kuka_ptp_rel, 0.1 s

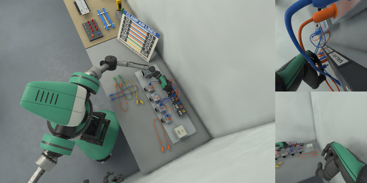R joints 78 109 -57 128 136 -40 13, 415 -258 321, 7 70 -71, 98 9 19, 13, tips 17 27 107, 17 67 108, 6 43 74, -10 41 66, -22 39 60. L joints 25 60 -15 77 126 -35 -148, 640 448 100, 92 17 -35, -18 98 0, 1, tips 19 -35 106, 19 -56 108, 7 -45 62, -10 -43 56, -22 -42 51. Torso joints 230. Base. Camera 511 -168 1425, -9 35 -93, 96 26 0

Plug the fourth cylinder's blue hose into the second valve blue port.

R: GRIP(13.2)
L: PTP_REL {A1 -0.04, A2 -0.32, A3 0.06, A4 -0.26, A5 -0.04, A6 -0.08, A7 -0.33}
L: GRIP(0.5)
